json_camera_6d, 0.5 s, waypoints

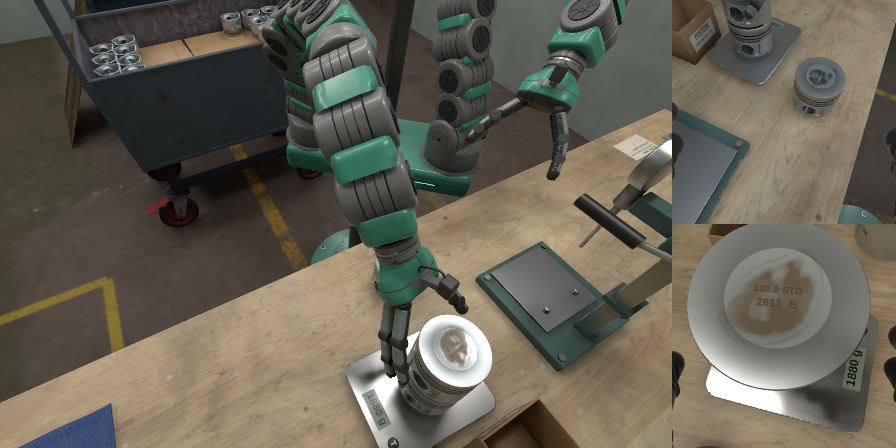R 137 164 506, 37 86 36, -75 50 -43, 126, tips 0 -74 146, 12 74 147, -12 74 146. L 311 -127 614, -49 87 11, -78 -49 38, 126, tips 0 75 145, 12 -74 147, -12 -74 147. Camera 665, 2 -63 -77
{"right": {"position": [0.137, 0.164, 0.506], "rotation": [0.549, 0.107, -0.829, -0.749, 0.503, -0.431], "gripper": 0.126, "thumb": [0.000, -0.074, 0.146], "index": [0.012, 0.074, 0.147], "middle": [-0.012, 0.074, 0.146]}, "left": {"position": [0.311, -0.127, 0.614], "rotation": [-0.386, -0.097, -0.917, -0.784, -0.489, 0.382], "gripper": 0.126, "thumb": [0.000, 0.075, 0.145], "index": [0.012, -0.074, 0.147], "middle": [-0.012, -0.074, 0.147]}}

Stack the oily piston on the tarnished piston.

{"right": {"position": [0.095, 0.071, 0.567], "rotation": [0.610, 0.071, -0.789, -0.680, 0.559, -0.475], "gripper": 0.126, "thumb": [0.000, -0.075, 0.145], "index": [0.012, 0.074, 0.147], "middle": [-0.012, 0.074, 0.147]}, "left": {"position": [0.311, -0.127, 0.614], "rotation": [-0.385, -0.098, -0.918, -0.785, -0.489, 0.382], "gripper": 0.126, "thumb": [0.000, 0.075, 0.145], "index": [0.012, -0.074, 0.147], "middle": [-0.012, -0.074, 0.147]}}
